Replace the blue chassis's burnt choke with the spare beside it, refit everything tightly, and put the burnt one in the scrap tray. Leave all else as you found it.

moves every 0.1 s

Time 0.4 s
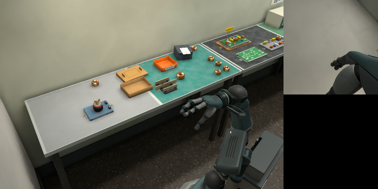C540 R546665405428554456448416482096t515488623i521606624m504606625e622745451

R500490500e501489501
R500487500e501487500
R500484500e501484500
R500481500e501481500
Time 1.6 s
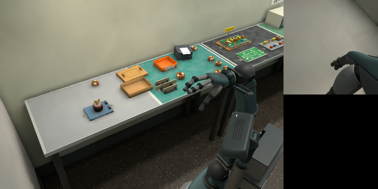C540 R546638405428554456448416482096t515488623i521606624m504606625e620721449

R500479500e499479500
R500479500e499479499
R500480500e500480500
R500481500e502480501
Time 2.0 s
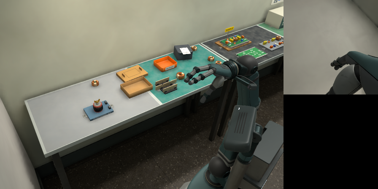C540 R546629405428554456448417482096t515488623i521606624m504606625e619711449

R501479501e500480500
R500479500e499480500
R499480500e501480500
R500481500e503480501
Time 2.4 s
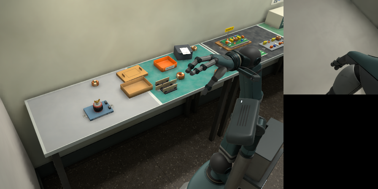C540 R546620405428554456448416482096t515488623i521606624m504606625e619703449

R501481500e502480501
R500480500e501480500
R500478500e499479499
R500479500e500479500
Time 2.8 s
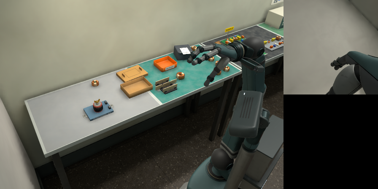C540 R546611405428554456448416482096t515488623i521606624m504606625e620693449

R500480500e502480501
R500479500e500479500
R500478500e498479499
R500479500e499480500
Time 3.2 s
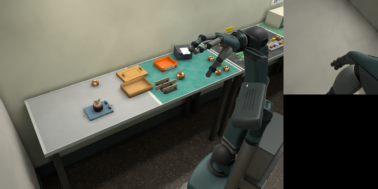C540 R546602405428554456448416482096t515488623i521606624m504606625e619684449

R500481500e502480501
R500480500e501480500
R500479500e499479499
R500480500e502480501
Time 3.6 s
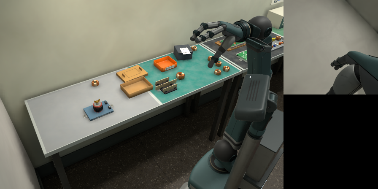C540 R546593405428554456448417482096t515488623i521606624m504606625e619675449

R500479501e501479500
R501479501e500479500
R500479500e499480499
R500480500e501480500
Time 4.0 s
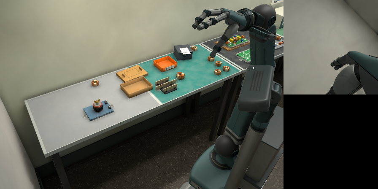C540 R546584405428554456448416482096t515488623i521606624m504606625e619666449

R500481500e502480501
R500480500e500480500
R500479500e499480499
R500480500e500480500
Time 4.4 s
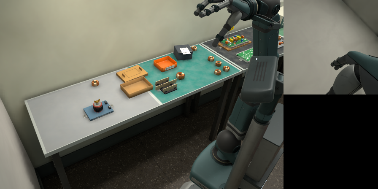C540 R546575405428554456448416482096t515488623i521606624m504606625e620657449

R500480500e500480500
R500481500e503480502
R500484500e509481505
R501488500e510484505
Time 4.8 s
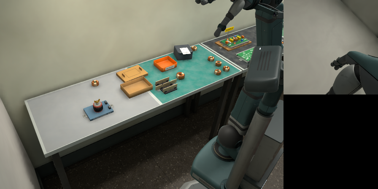C540 R546568405428554456448416482096t515488623i521606624m504606625e621649450

R501491501e505489503
R499494500e500494500
hold
hold
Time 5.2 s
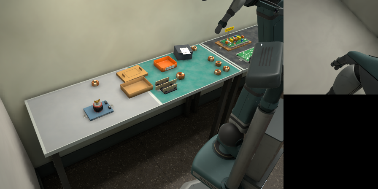C540 R546566405428554456448416482096t515488623i521606624m504606625e623645451

hold
R500499500
hold
hold
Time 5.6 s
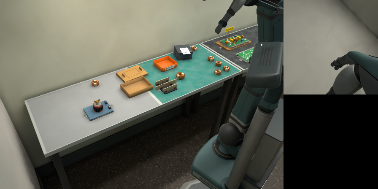C540 R546566405428554456448416482096t515488623i521606624m504606625e622646451

B509500500
B524500500
B538500499
B546500499
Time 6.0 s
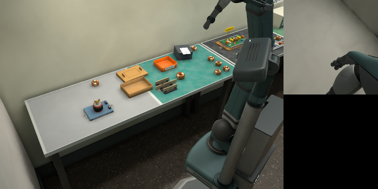C540 R537566414428554456448416482096t515488623i521606624m504606625e616646457

B545500499
B536500499
B521500499
hold
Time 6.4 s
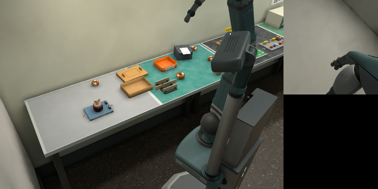C540 R527566424428554456448417482096t515488623i521606624m504606625e605646468

hold
hold
hold
hold
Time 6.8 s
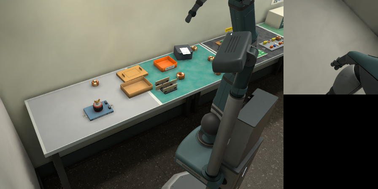C540 R528566423428554456448416482096t515488623i521606624m504606625e605646468

hold
R491504499506501501500t500505501i500495501m500494500
R479509499510503501500t500512501i500488501m500488500
R466514500508506499500i500486501m500488500
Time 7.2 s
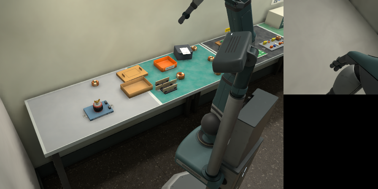C540 R521568423427557464448418476086t515496624i521597626m504598625e603645467

R458519503505507496500t500513500i500489500m500488500
R454522506503508494500t500512500i500489500m500488500
R453524508502508494500t500513500i500489500m500488500
R454525511502508494500t500505500i500498500m500499500
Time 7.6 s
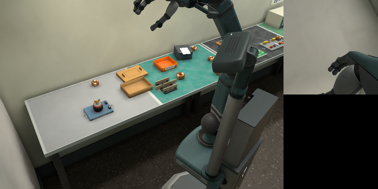C540 R502579426428565475438424479058t515510624i521583626m504584625e597644463

R455525514502508494500t501517498i500491499m500495499
R456527517502508494500t500503500i500497500m500498500
R457529518502508494500t501517498i500486499m500491499
R460529520502508495500t499496500i500501500m500497500
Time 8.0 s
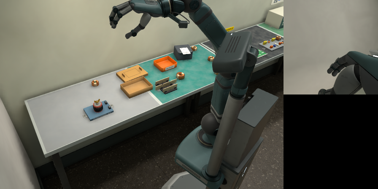C540 R483591433432572485429431485040t516522624i521574625m504579625e591644461

R460530522502508494500t499495500i500502500
R462530524501507494500t499491501
R464531525501507494500
R466532527501507494500
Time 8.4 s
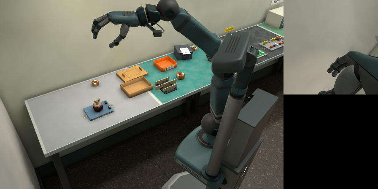C540 R466605443438578493422438492050t515514624i521579625m504579625e585644460

R467533528501507494500
R469534529501507494500
R471535529501507494500
R473535530500506494500
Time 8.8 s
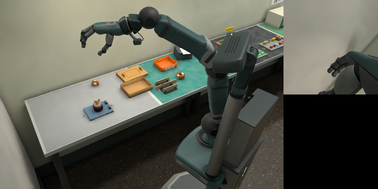C540 R453621456446584500416446500050t515514624i521579625m504579625e578645460

R475537531500507494500
R477537532500506494500
R479538532500506494500
R480539533500506494500
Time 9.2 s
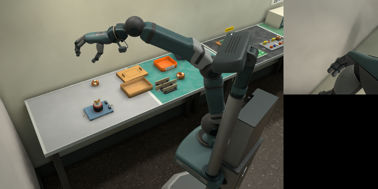C540 R443638469454589504412454508050t515514624i521579625m504579625e572646462

R482540533500506494500
R484540533499506493500
R486540533499506494500
R488542533499505494500
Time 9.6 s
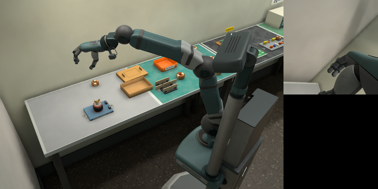C540 R437656483463593506409463516050t515514624i521579625m504579625e566647464

R490542532499505494500
R492543532499505494500
R493544532499505493500
R495544531499505493500
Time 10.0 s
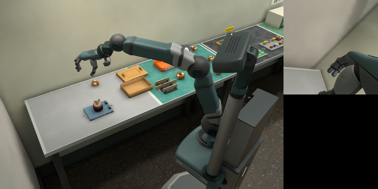C540 R434675496473596507407473524050t515514624i521579625m504579625e561649467

R497545530499505494500
R500545530498505494500
R501545529498505494500
R502547528498504493500
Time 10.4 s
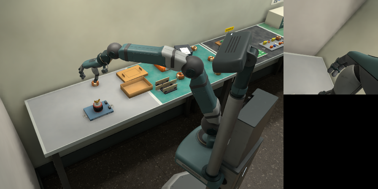C540 R434696509483598505407482532050t515514624i521579625m504579625e555652471

R504547527498504493500
R506547525498504494500
R508547524498504494500
R510546522498504494500
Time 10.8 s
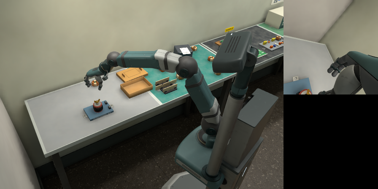C540 R437717519493600503408493538050t515514624i521579625m504579625e550655476

R511545520497504494500
R509536515498503495500
R507524511499502497500
R504512506499501498500
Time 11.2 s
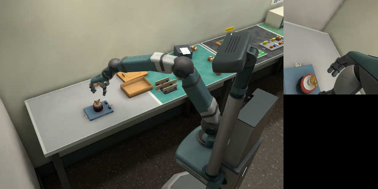C540 R441731525500600500409500542050t515514624i521579625m504579625e547658480

R501503502
hold
hold
hold
R489505496500499500500
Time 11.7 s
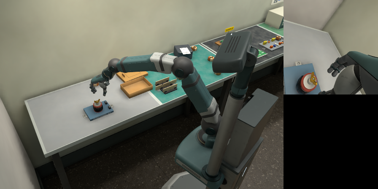C540 R440731525500600500409500542050t515514624i521579625m504579625e547658480

R480511492500497500500
R482518493
R491521496
R497517499
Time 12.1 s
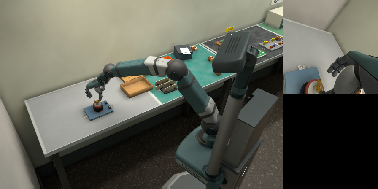C540 R434739522500600500408501539050t515514624i521579625m504579625e541663481

R499512501
R499506503
R498502505
R497500506
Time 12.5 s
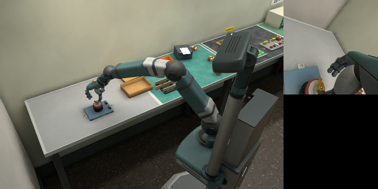C540 R433741524500600500408500540051t515513624i521579625m504579625e539664482

R497500506500501500500
R497500507t499502500
R497500507t498505500
R496500508
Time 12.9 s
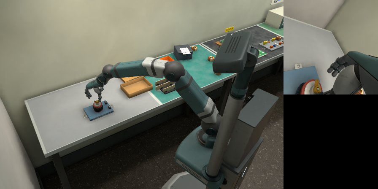C540 R432741526501600500409501541057t520507625i521579625m504579625e538665483

R495500508500501501500t494510499
R495500508t492513499
R495500508t490517499
R495500510501500500500t488521499
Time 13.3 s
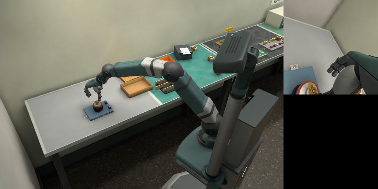C540 R431741529500600500409500542055t519509624i521579625m504579625e537667484

R494500509t487522498
R492500502t497506499
R489499496500499501500t503495501
R489500493500498500500t505492501
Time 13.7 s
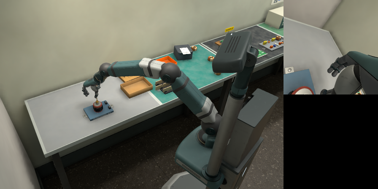C540 R427741530500600500409500541045t513519624i521579625m504579625e534670486

R490500489500498500500
R494500486500498500500
R497500485500497500500
R501500485
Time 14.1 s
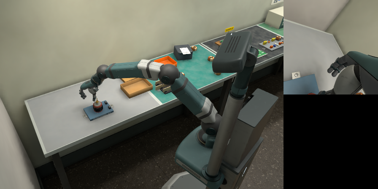C540 R425741524500600500407500538049t515515624i521579625m504579625e533670484

R504500486500498500500
R508500488
R512500490
R515499496
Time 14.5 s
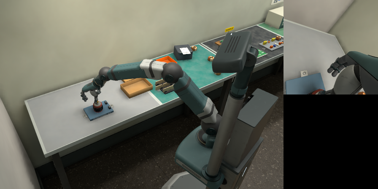C540 R429741519500600500407500536048t515516624i521579625m504579625e536666481

R516500502500501500500t500498501
R513500509500502500500
R510500514500503500500t499497501
R504500517500503500500
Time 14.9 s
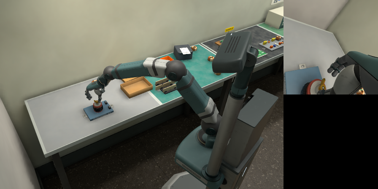C540 R434741523500600500408500540049t517515625i521579625m504579625e540663481

R498500516500502500500t497496500
R493501512
R491500507
R494500503500500500500t496501499
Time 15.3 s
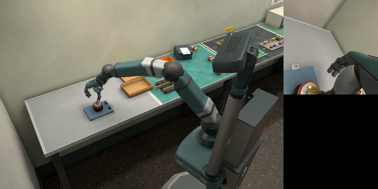C540 R431741528500600500409500541054t516510625i521579625m504579625e537666484

Rt497503499
Rt497504499
Rt498504500
R499499500t498505500
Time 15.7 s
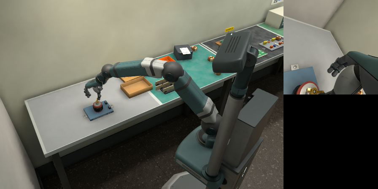C540 R431741528500600500409500541052t514512624i521579625m504579625e537667484

Rt499505500
hold
Rt500504500
Rt500504500
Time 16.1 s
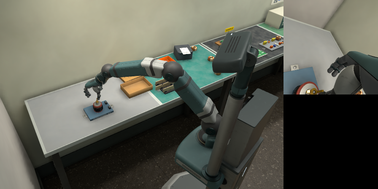C540 R431741528500600500409500541050t514514624i521579625m504579625e537667484

R497500500
R493500500t501504500
R488500497500499500500
R485500493500498500500
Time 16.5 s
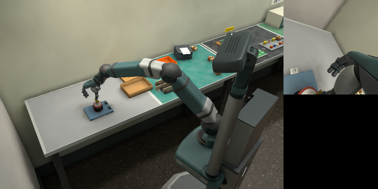C540 R427741527500600500408500540050t514514624i521579625m504579625e535669484

R488500487500497500500
R496500482500497500500t502503500
R505499482500498500500
R514499486500499500500t503499500
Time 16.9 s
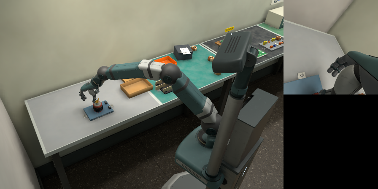C540 R426741520500600500407500536045t514519624i521579625m504579625e534668482

R518500494
R519500503500502500500t502496500
R515500511500503500500t500495500
R510500518500503500500t499495500
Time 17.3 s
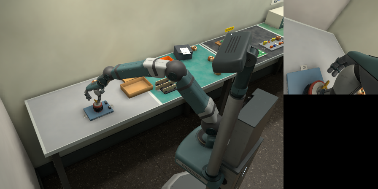C540 R433741522500600500408500539047t518517624i521579625m504579625e539663481

R501500519500503500500t498495500
R493500518500502500500t497495500
R486500513t496497500
R481500505500499500500t496500500
